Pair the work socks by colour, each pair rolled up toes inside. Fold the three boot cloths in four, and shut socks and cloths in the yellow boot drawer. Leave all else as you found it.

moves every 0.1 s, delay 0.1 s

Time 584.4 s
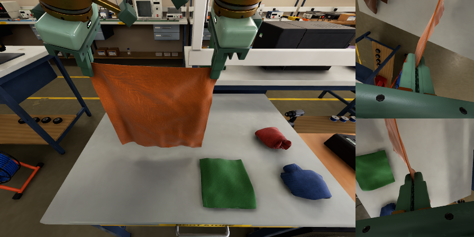C543 R522535326500595530499470595002e589503290 L449534326469591529501530405002e404492275 E500543

hold
hold
hold
hold
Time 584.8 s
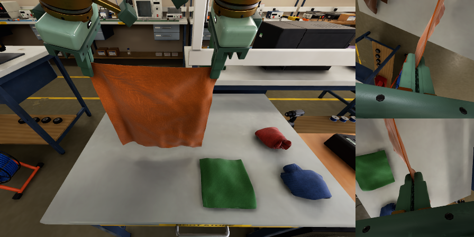C543 R522535326500595530499470595002e589503290 L450534326469591529501530405002e404492275 E500543

hold
hold
hold
hold
hold
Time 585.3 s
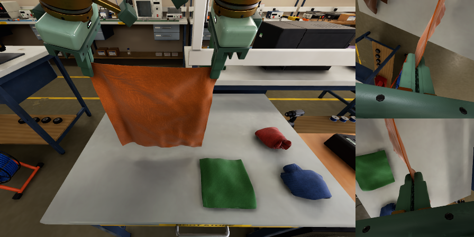C543 R522535326500595530499470595002e589503290 L450534326469591529501530405002e404492275 E500543

hold
hold
hold
R500503500 L500505501
R500507501 L500511502
